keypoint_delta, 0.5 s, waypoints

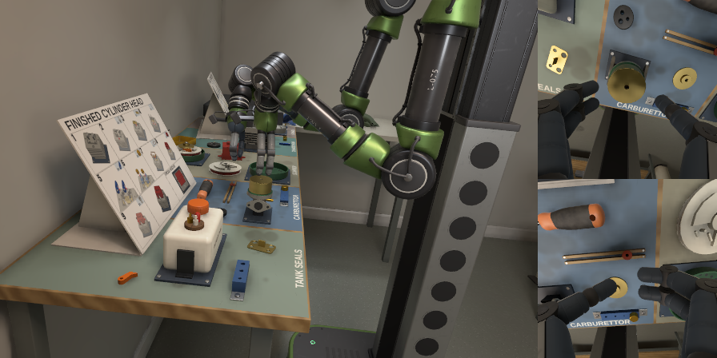R -73 332 1071, 0 100 0, 5 0 100, 22, tips 0 -20 130, 12 19 130, -12 19 131. L 8 282 887, 1 100 0, -12 0 99, 68, tips 0 43 145, 12 -42 147, -12 -42 147. Base. Camera 426, 3 34 94, 100 -9 0

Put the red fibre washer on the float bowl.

R498550500497500495498500504t500501500i500500500m500500500 L461485390470500495532499505t500500500i500500500m500500500 B500500500
